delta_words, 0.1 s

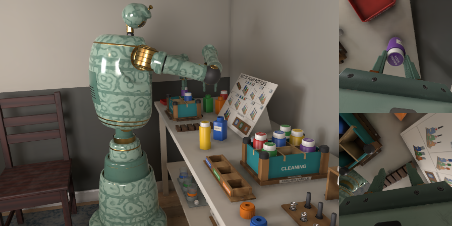R 221 334 1672, 0 100 1, 98 0 -22, 52. L 98 418 2191, 0 100 0, 34 0 94, 41. Base. Camera 1325, -1 27 96, 100 4 0

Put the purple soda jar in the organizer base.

L right 0 tipaway 0 close 6 B500500500
